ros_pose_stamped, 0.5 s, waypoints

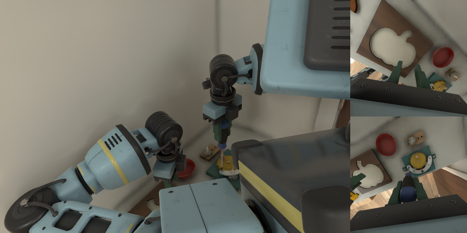R 485 96 198, 1 0 -100, 50 -86 1, 29. L 404 269 118, 9 -1 -100, 90 -43 9, 33. Base. Camera -118 282 695, 83 -7 -56, -15 -98 -9
right_pose: {position: {x: 0.4847, y: 0.0955, z: 0.1977}, orientation: {x: 0.965, y: 0.261, z: 0.006, w: 0.003}}
right_gripper: {position: 0.0291}
left_pose: {position: {x: 0.4035, y: 0.2691, z: 0.1176}, orientation: {x: 0.844, y: 0.535, z: 0.037, w: 0.029}}
left_gripper: {position: 0.0334}
base: {forward: 0.0000, left: 0.0000, turn_left: 0.000}

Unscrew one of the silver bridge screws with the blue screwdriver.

right_pose: {position: {x: 0.4865, y: 0.0972, z: 0.1969}, orientation: {x: 0.955, y: -0.297, z: 0.005, w: 0.002}}
right_gripper: {position: 0.0004}
left_pose: {position: {x: 0.4034, y: 0.2691, z: 0.1174}, orientation: {x: 0.844, y: 0.535, z: 0.037, w: 0.029}}
